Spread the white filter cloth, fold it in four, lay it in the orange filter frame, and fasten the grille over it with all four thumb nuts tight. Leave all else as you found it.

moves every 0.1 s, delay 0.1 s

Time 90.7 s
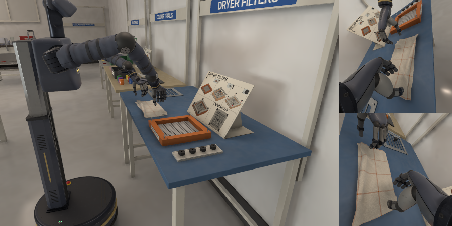C521 R482610596502600503528497596051t515514624i521579626m504579625r487580621l473582610e452517511 L448610638503600498419504558050t515486624i521421625m504421625r488420622l472419609e368545703

R507500526498476501500 L510500478501524502500
R499500535498475500500 L511500471501525501500
R491501539499477500500 L512501465501523501500
R488502537500480500500 L512501464500520500500e534505478
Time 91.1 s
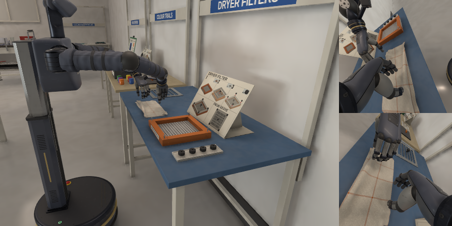C521 R485610608500600500493500600051t515514624i521579626m504579625r487580621l473582610e454536518 L452610628500600500444500583050t515486624i521421625m504421625r488420622l472419609e379545698

R489502529501484500500 L510501469500516500500
R492501521501489499500 L508501478500511500500
R496500511500495499500 L504501489500505500500
hold
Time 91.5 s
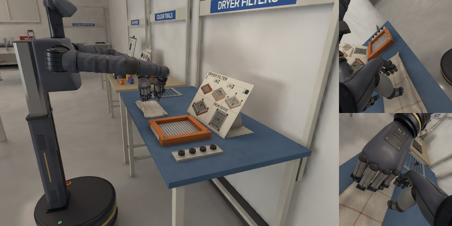C521 R481611621500600500469500595051t515514624i521579626m504579625r487580621l473582610e452543534 L456611614499600500466500594050t515486624i521421625m504421625r488420622l472419609e392547689

R499499500500500500500 L499499500
hold
R500502499 L500501499
R500509499 L500509499
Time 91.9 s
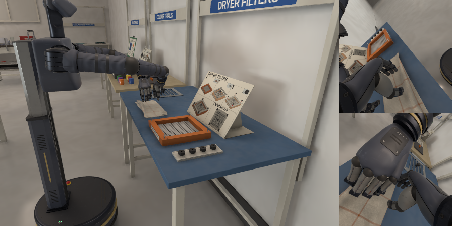C521 R480610622500600500468500595051t515514624i521579626m504579625r487580621l473582610e451543535 L456611614500600500467500594050t515486624i521421625m504421625r488420622l472419609e393548688

R498517499 L500517499
R497523498e499510503 L499523499
R497526498 L499526499
R498523498 L500524500
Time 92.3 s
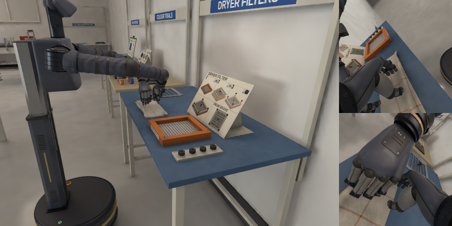C521 R479617621500600500468500595051t515514624i521579626m504579625r487580621l473582610e451547535 L456617613499600500467500594050t515486624i521421625m504421625r488420622l472419609e393551687

R498520499 L499520500
R500513499 L500513500
R500508500 L500508499
R500504500
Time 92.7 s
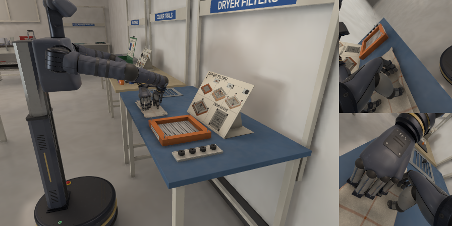C521 R479626621500600500468500595051t515514624i521579626m504579625r487580621l473582610e449552537 L456626613500600500467500594050t515486624i521421625m504421625r488420622l472419609e393556685

Li500499500
Rt500501501
Rm500501501 Lt501500500
Rt500505501i500495500m500496501r500495500l500497500 Lt501495500i500505500m500504500r500505500l501506500
Rt500505500
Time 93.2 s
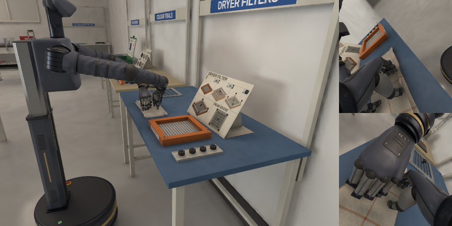C521 R479626621500600500468500595050t515514625i521579626m504579625r487580621l473582610e449552537 L456626613500600500467500594049t514486624i521422625m504421625r488420622l472419609e393556685

Ri500494500m500495500r500495500l500497500 Lm500504500r500505500l500506500
Rt500506500i500494500m500495500r500495500l500497500 Lt500496500i500505500m500504500r500505500l500506500
Ri500494500m500495500r500495500l500496500 Lt500496500i500505500m500504500r500505500l500506500
Rt500505500i500493500m500495500r500495500 Li500505500m500504500r500505500l500506500
